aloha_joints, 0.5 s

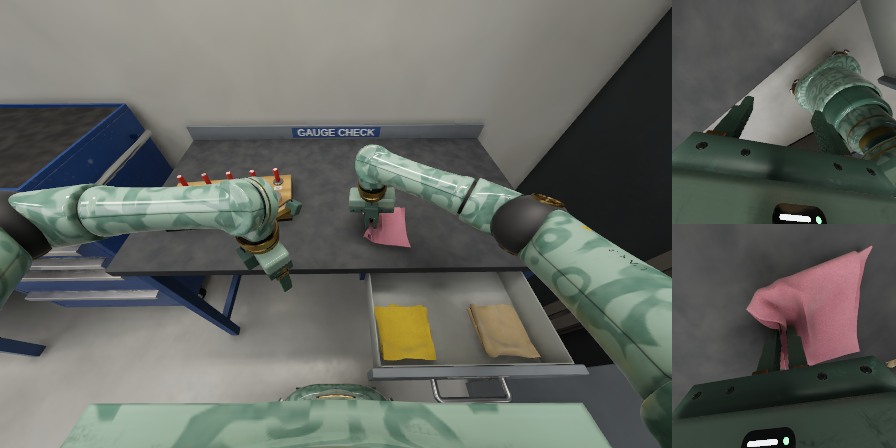R joints 75 14 -79 68 100 -111 95, 549 -102 835, -1 -10 -99, -12 -99 11, 11. L joints 82 39 -90 124 108 -108 69, 372 132 896, 0 0 -100, -77 -64 0, 80. Torso joints 315. Base. Head 0 52. Camera 150 0 1344, 62 0 -79, 0 -100 0
[1.424, 0.680, -1.573, 2.163, 1.884, -1.877, 1.204, 0.73, 1.301, 0.249, -1.385, 1.185, 1.747, -1.930, 1.658, 0.10, 0.315, 0.000, 0.000, 0.000, -0.001, 0.906]

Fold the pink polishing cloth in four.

[1.424, 0.680, -1.573, 2.162, 1.884, -1.877, 1.203, 0.73, 1.323, 0.309, -1.359, 1.273, 1.795, -1.944, 1.679, 0.05, 0.315, 0.000, 0.000, 0.000, -0.002, 0.906]
